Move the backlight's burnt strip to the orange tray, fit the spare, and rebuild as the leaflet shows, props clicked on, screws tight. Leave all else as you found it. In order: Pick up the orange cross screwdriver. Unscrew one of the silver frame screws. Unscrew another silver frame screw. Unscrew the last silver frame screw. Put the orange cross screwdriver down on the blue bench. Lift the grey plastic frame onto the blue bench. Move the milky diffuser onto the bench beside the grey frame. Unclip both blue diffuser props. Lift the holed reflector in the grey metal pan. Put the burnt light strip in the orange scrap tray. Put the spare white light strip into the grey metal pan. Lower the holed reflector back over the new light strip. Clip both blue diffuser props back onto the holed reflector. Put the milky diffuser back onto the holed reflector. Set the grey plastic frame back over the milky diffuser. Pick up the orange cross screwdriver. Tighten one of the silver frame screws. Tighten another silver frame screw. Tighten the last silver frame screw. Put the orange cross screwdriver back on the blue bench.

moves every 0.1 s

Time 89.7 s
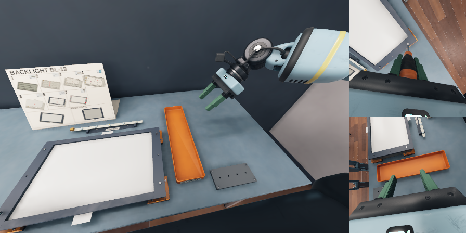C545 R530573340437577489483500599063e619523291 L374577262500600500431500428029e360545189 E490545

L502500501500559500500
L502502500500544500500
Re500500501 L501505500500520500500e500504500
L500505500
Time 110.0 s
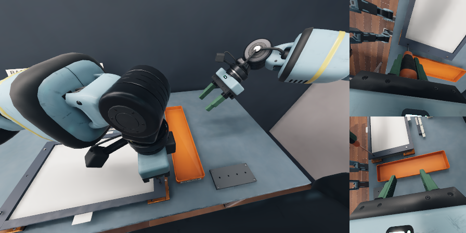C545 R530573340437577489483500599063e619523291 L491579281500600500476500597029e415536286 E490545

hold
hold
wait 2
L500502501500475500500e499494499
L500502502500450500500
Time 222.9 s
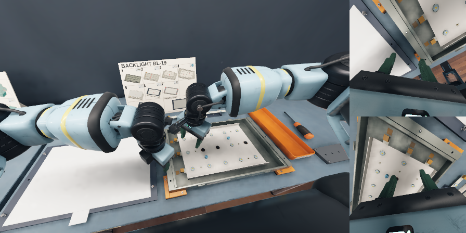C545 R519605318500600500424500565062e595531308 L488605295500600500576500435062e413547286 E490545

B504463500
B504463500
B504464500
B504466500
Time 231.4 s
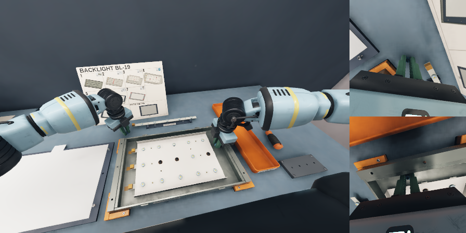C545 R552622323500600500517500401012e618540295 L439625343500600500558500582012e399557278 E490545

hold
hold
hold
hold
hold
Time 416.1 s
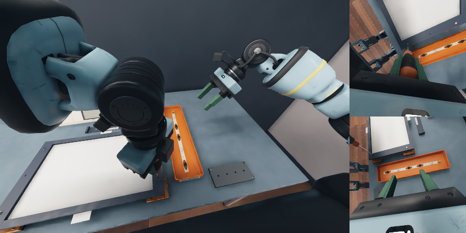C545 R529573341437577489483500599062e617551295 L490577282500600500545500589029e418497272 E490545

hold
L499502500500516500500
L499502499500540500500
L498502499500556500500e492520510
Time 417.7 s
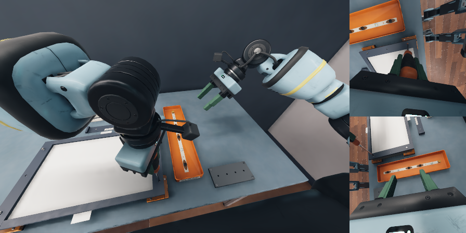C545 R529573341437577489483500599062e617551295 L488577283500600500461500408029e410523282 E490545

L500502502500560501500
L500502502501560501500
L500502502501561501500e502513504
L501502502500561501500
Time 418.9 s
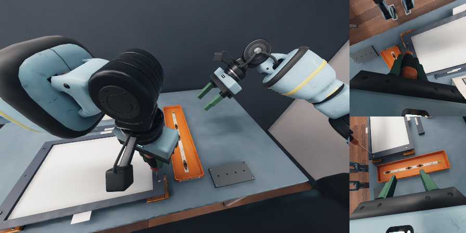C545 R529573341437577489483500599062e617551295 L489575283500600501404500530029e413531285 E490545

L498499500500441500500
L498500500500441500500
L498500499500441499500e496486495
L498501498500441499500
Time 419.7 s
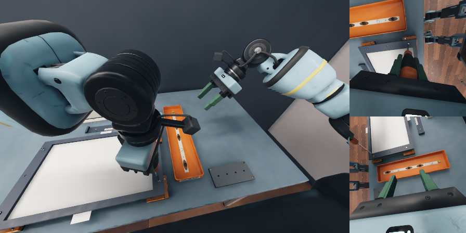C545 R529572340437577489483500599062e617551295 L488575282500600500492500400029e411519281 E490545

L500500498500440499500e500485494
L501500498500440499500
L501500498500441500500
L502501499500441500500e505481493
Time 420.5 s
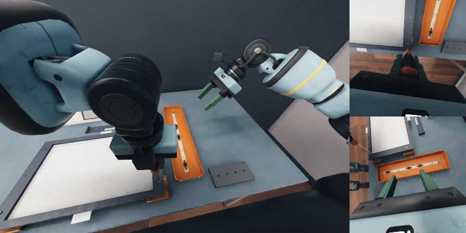C545 R529573341437577489483500599062e617551295 L489576282500600500599500514029e414504275 E490545

L502500501500441500500
L502501501500441499500e508480489
L501500501501441499500
L500502501501456500500
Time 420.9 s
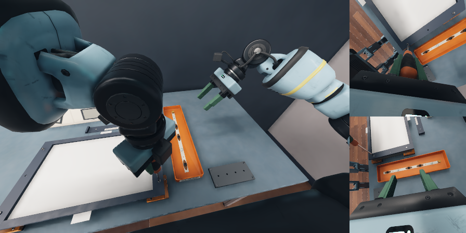C545 R529573341437577489483500599062e617551295 L489576282500600501554499584029e417496270 E490545

L500505500500480500500
L500505500
hold
L500502500500500500500
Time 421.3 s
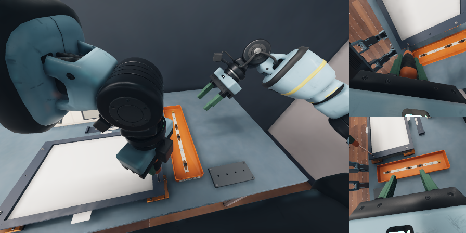C545 R529573341437577489483500599062e617551295 L489577282500600500545500589029e418495270 E490545

hold
hold
L499502500500516500500
L499502499500540501500e494513508
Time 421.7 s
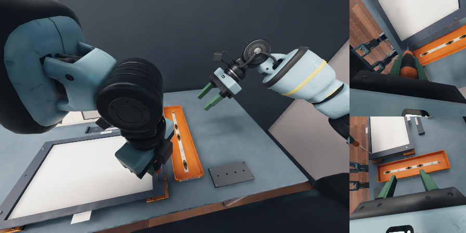C545 R529573341437577489483500599062e617551295 L489577282500600501559499581029e418496271 E490545

L498502499500556501500
L498502500499560501500e491520511
L497502500499561501500
L497502500500561501500
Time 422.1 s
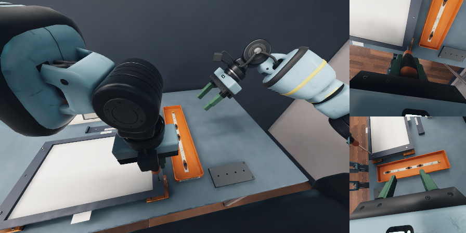C545 R529573341437577489483500599062e617551295 L489577281500600500600500505029e414504275 E490545

L497502500500560501500e493519508
L497502501500560501500
L497502501500561501500e496518507
L498502502500561501500
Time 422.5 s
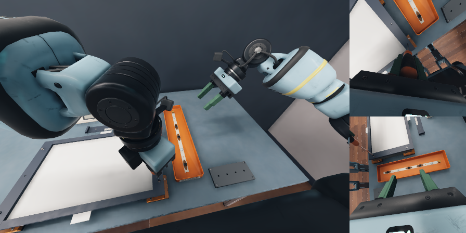C545 R529572340437577489483500599062e617551295 L488577281500600501567500426029e412511278 E490545

L498502502500561501500e499518507
L498502503500561501500
L498502503500560501500e498515505
L499502503500560501500
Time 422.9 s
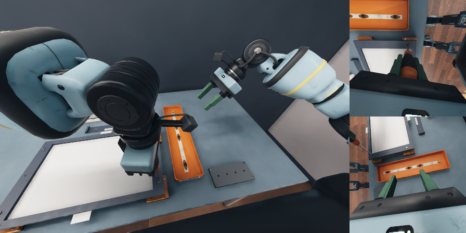C545 R529573341437577489483500599062e617551295 L488577282500600500495500400029e410519280 E490545

L500502502500561501500
L500502502500561501500e501514505
L500502502500561501500
L500502502500561501500e502512504
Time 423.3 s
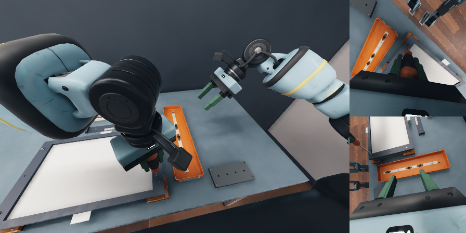C545 R529572340437577489483500599062e617551295 L488577283500600500413500451029e411525283 E490545

L501502502500561501500
L501502501500560501500
L501502501501560501500e503513504
L501502500501561501500
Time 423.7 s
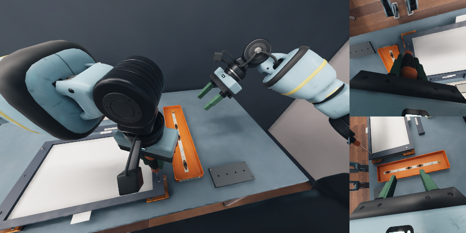C545 R529572340437577489483500599062e617551295 L489577283500600500407500538029e412530284 E490545

L500499500500545501500
L499494501500521501500
L498492501500490500500e500491498
L499495500501462500500e497484496
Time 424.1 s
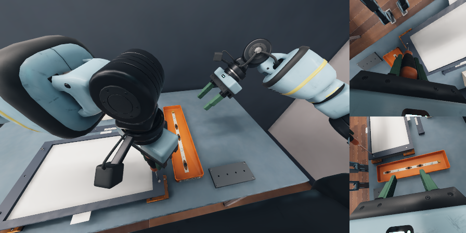C545 R529572340437577489483500599062e617551295 L489575283500600500413500548029e413530284 E490545

L499498500501446500500
L498499500500441500500
L498501500500440499500
L498500500501441499500e496486495
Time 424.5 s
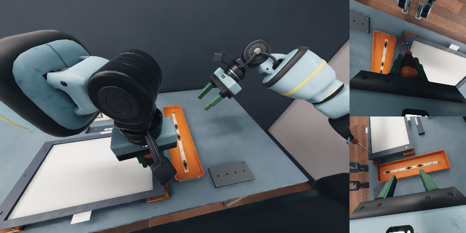C545 R529573341437577489483500599062e617551295 L488575283500600500407500463029e411526283 E490545

L499500498500441499500
L499500498500441500500e499485495
L499500498500441500500
L500500498500440499500e501484494
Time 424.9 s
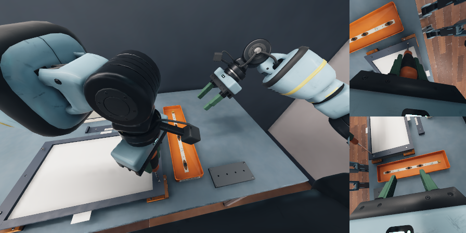C545 R529573341437577489483500599062e617551295 L488575283500600500459500409029e411519281 E490545

L500501498500440499500
L500500498500440500500e502484494
L501500498500441500500
L502500499501441499500e504482493
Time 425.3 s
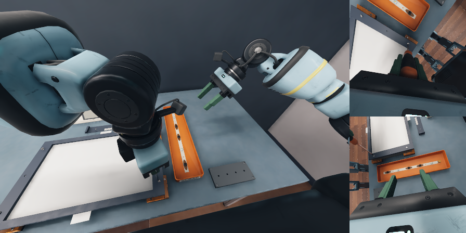C545 R529572340437577489483500599062e617551295 L488576282500600500555500417029e411512278 E490545

L502500499501440499500
L501500499500440499500e505480491
L502501499500441499500
L502500500500441500500
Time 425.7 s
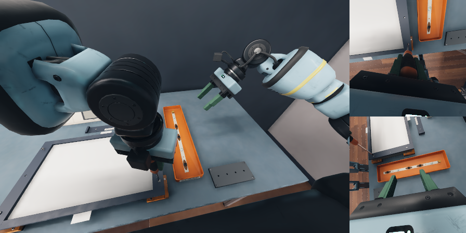C545 R529573341437577489483500599062e617551295 L489576281500600501600500492029e414504275 E490545

L502500500500441500500e508481491
L502500501500440499500
L502500501501440499500e509479488
L501500501500441500500
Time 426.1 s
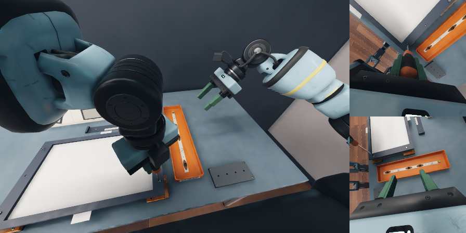C545 R529573341437577489483500599062e617551295 L489576282500600500569500573029e417496271 E490545

L501502501500457500500e509484490
L500505501500480500500
L499505500
L499503500500500500500
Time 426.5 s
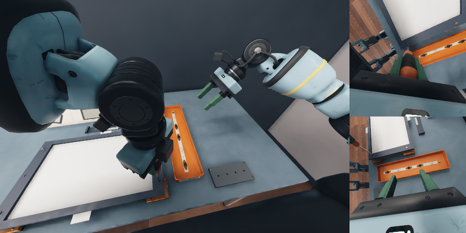C545 R529572340437577489483500599062e617551295 L489577282500600500545500589029e420492268 E490545

hold
hold
L499502499500525500500
L499502499500550501500
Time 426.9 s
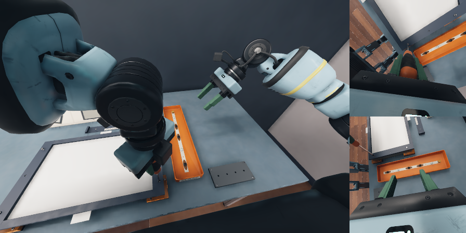C545 R529573340437577489483500599062e617551295 L489577282500600501565499576029e419493269 E490545

L498502499500560501500e491521513
L498502499499561500500
L497502500499561500500e491520510
L498502500500560501500
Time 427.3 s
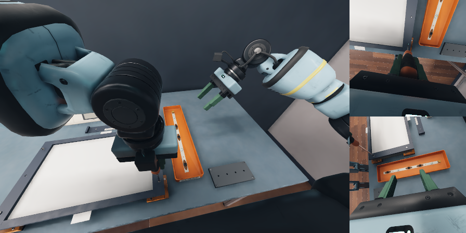C545 R529573341437577489483500599062e617551295 L489577282500600500600500507029e415502274 E490545

L498502500500560501500
L497502501500561501500e494521509
L497502502499561501500
L498502502500561501500e497517507
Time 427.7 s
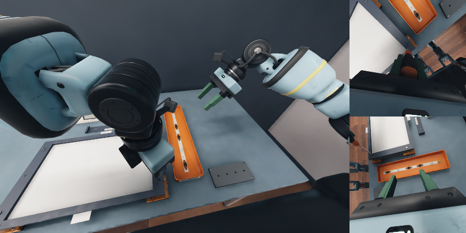C545 R529573341437577489483500599062e617551295 L488577282500600500559500420029e412510278 E490545

L498502502500561501500
L498502502500560501500
L498502503500560501500e499517506
L499502503500561501500
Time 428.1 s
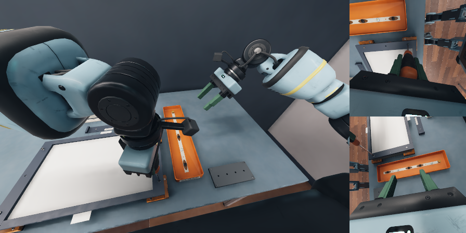C545 R529573341437577489483500599062e617551295 L488577282500600500475500403029e411517280 E490545

L499502503500561501500e501514505
L500502502500560501500
L500502502500561501500
L501502502500561501500e502514505
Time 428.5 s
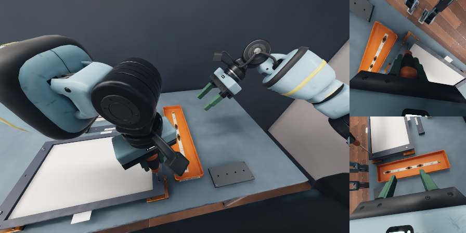C545 R529573341437577489483500599062e617551295 L488578283500600500408500460029e411524283 E490545

L501502502500561501500
L501502501500560501500
L501501501501560501500e502513504
L500501500500557500500
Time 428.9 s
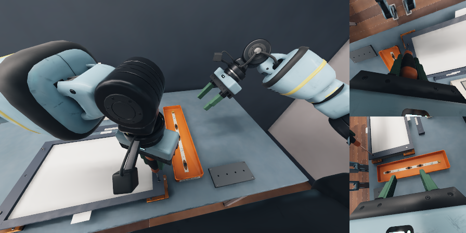C545 R529573341437577489483500599062e617551295 L489578283500600500411500546029e412529284 E490545

L500497501500536500500e500504501
L500492501501509500500
L499492500501478501500
L498496500500453500500e498486496
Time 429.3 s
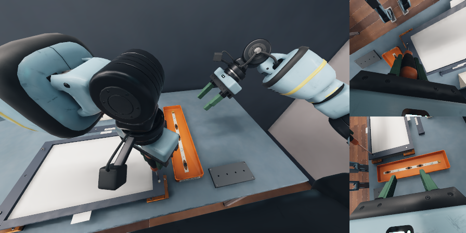C545 R529573341437577489483500599062e617551295 L489575283500600501414499551029e413529284 E490545

L498500500500442499500
L498500500500441499500
L498500499500441500500e498487496
L498500499500440500500
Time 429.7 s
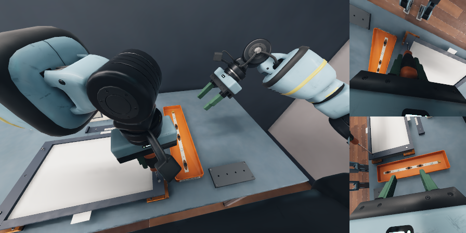C545 R529573341437577489483500599062e617551295 L488575283500600500410500456029e411523282 E490545

L499500499500440500500e499483494
L499501498500441499500
L500500498501441499500
L500500498500441500500e501484494
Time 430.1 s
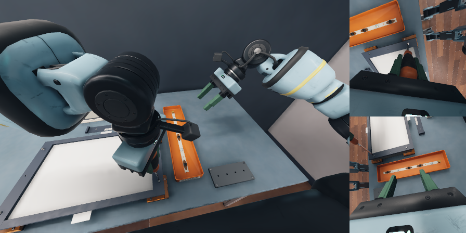C545 R529573341437577489483500599062e617551295 L488576283500600501468501405029e411517280 E490545

L500500498500441500500
L501500498500440500500
L501500498500440499500e504483493
L501500499500440499500
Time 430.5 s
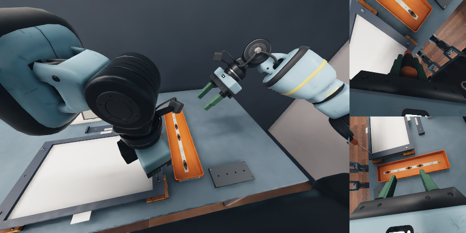C545 R529572341437577489483500599062e617551295 L488576282500600500563500422029e412509277 E490545

L502500499501441499500e505480491
L502501499500441500500
L502500499500441500500e508479490
L502500500500441499500
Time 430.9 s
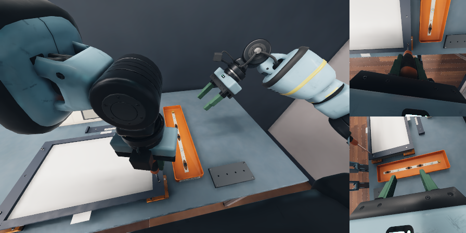C545 R529573341437577489483500599062e617551295 L489576281500600500600500501029e415501273 E490545

L502500501501441499500
L502500501501441500500e511479488
L502500501500440500500
L502500501500444499500
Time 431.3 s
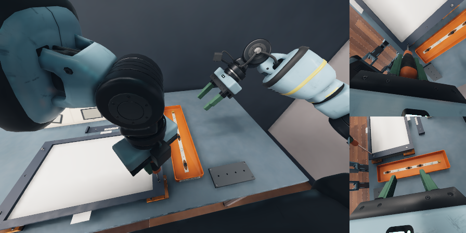C545 R529573340437577489483500599062e617551295 L489576282500600500562500578029e419492268 E490545

L501503501500466499500
L500506500501488500500
L499505500
hold
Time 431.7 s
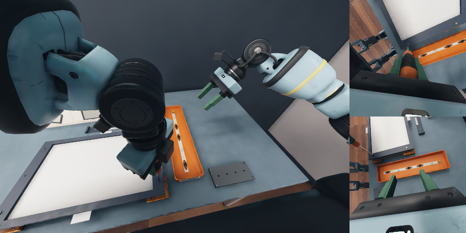C545 R529572341437577489483500599062e617551295 L490577282500600501545499589029e421490267 E490545

hold
L499502500499525500500e489521514
L498502499499550500500
L498501499499560500500
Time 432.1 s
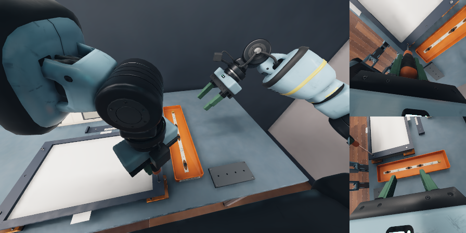C545 R529573340437577489483500599062e617551295 L489577282500600500581500559029e417496271 E490545

L498501499500560501500
L498501499500560501500
L497501500500560501500e492520509
L497501501499560501500
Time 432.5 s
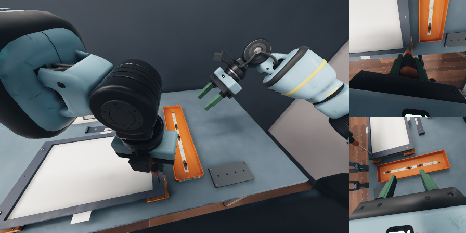C545 R529573341437577489483500599062e617551295 L489577281500600501599500485029e413506276 E490545

L497501501499560501500e496519508
L498501501500560501500
L498501502500560501500e497516506
L498501502500559501500
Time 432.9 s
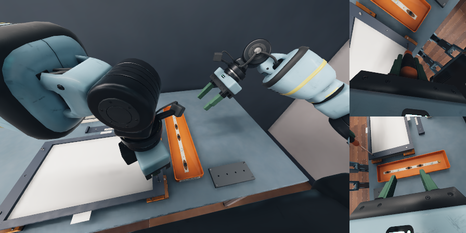C545 R529573340437577489483500599062e617551295 L488577282500600500549500413029e411514279 E490545

L498501502500560501500e498517506
L499501502500560501500
L499501503500559501500e501514505
L500501502500556501500
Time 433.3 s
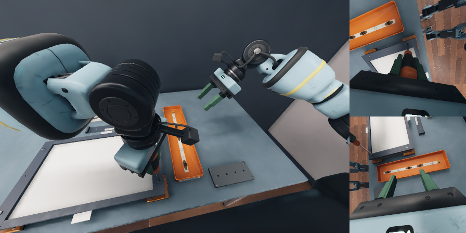C545 R529573341437577489483500599062e617551295 L488578283500600500463500407029e410522282 E490545

L500501502500553501500e501506503
L500501502500554501500e502502502
L501501502500557501500
L501501501501559501500e502511504
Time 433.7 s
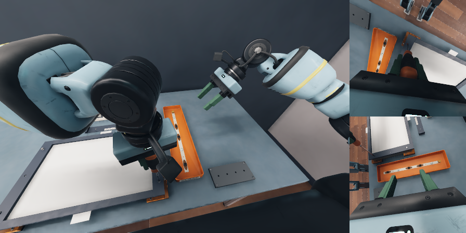C545 R529572340437577489483500599062e617551295 L488577283500600500407500464029e411524283 E490545

L501501501501560501500
L501501501501560501500e503512504
L501501500500558501500
L501497500501541501500e503504502
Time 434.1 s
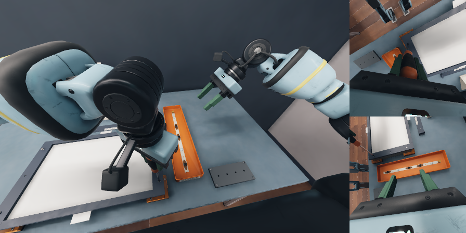C545 R529573340437577489483500599062e617551295 L489577283500600500418500557029e412530284 E490545

L500493500501518501500
L499492501500487501500
L499496500500458500500e499488497
L499498500500443499500e496485495
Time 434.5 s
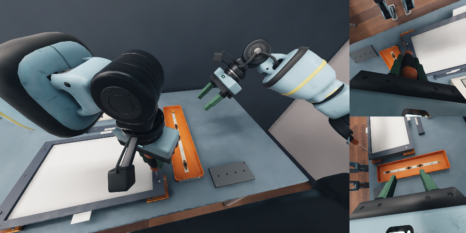C545 R529573341437577489483500599062e617551295 L489575283500600500404500527029e412527284 E490545

L498499500501441499500
L498500499500441499500
Re500501500 L498501499500441500500e498486495
L499500499500443500500
